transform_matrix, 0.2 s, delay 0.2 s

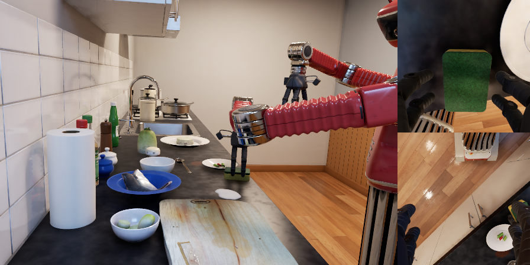R 439 -150 253, 0 0 -100, 0 100 0, 126, tips 18 -74 147, 18 74 147, -18 74 147, -18 -74 147. L 545 87 38, 0 0 -100, 50 -86 0, 85, tips 18 51 147, 18 -50 147, -18 -50 147, -18 50 147. Camera -48 1118 382, 60 -78 -18, -79 -61 4
right matrix: -1.000 -0.001 -0.002 0.439 -0.001 1.000 0.000 -0.150 0.002 0.000 -1.000 0.253; gripper: 0.126; thumb: 0.018 -0.074 0.147; index: 0.018 0.074 0.147; middle: -0.018 0.074 0.147; ring: -0.018 -0.074 0.147
left matrix: 0.864 0.503 -0.001 0.545 0.503 -0.864 0.001 0.087 0.000 -0.002 -1.000 0.038; gripper: 0.085; thumb: 0.018 0.051 0.147; index: 0.018 -0.050 0.147; middle: -0.018 -0.050 0.147; ring: -0.018 0.050 0.147

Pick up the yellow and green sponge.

right matrix: -1.000 -0.001 -0.001 0.439 -0.001 1.000 0.000 -0.150 0.001 0.000 -1.000 0.253
left matrix: 0.864 0.503 0.000 0.545 0.503 -0.864 0.000 0.087 0.000 0.000 -1.000 0.024; thumb: 0.018 0.050 0.147; index: 0.018 -0.051 0.147; ring: -0.018 0.051 0.147
